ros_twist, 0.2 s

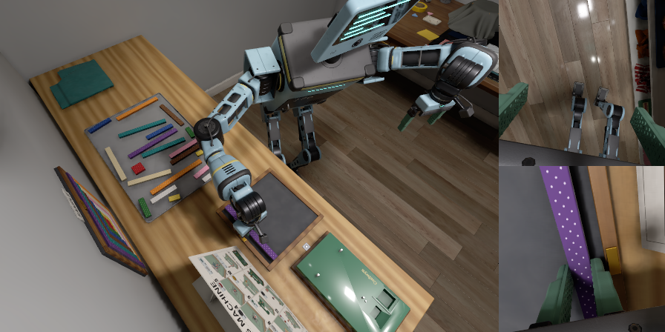R 599 -441 36, 1 1 -100, 44 -90 -1, 21. L 478 182 295, 0 0 -100, 0 -100 0, 110. Base. Camera 882 -550 948, -51 17 -85, 28 96 3

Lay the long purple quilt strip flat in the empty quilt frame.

right_twist: {linear: {x: -0.006, y: -0.002, z: -0.020}, angular: {x: 0.00, y: 0.00, z: 0.00}}
right_gripper: {position: 0.012}
left_twist: {linear: {x: 0.000, y: 0.000, z: 0.000}, angular: {x: 0.00, y: 0.00, z: 0.00}}
left_gripper: {position: 0.110}
cmd_vel: {linear: {x: 0.000, y: 0.000}, angular: {z: 0.00}}
